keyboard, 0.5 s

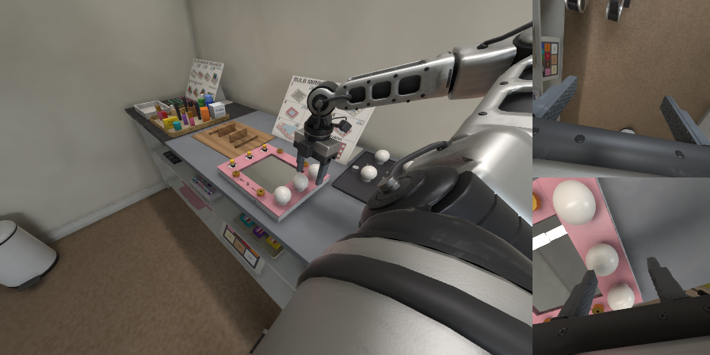R 126 321 408, 0 100 0, 59 0 -81, 66. L -320 37 -61, 0 100 0, -68 0 -74, 110. Base. Head -48 39. Camera 432, 0 63 77, 100 0 0

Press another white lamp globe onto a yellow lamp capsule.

R> d108 w45 q8
